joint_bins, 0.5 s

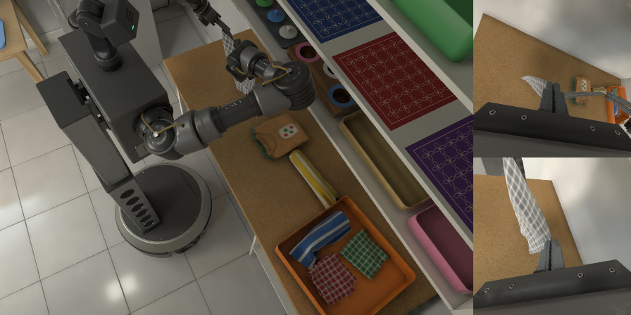R joints 114 23 -113 129 -50 -33 108, 527 -65 1120, 58 37 -72, 81 -25 53, 2. L joints 93 47 -87 125 -57 -21 158, 553 154 1120, 53 -46 -72, -21 -89 41, 2. Torso joints 814. Base. Camera -63 -752 2175, 27 35 -90, 82 -57 2

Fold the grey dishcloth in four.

128 127 128 129 127 125 129 0 128 128 128 128 128 128 128 12 128 128 128 128
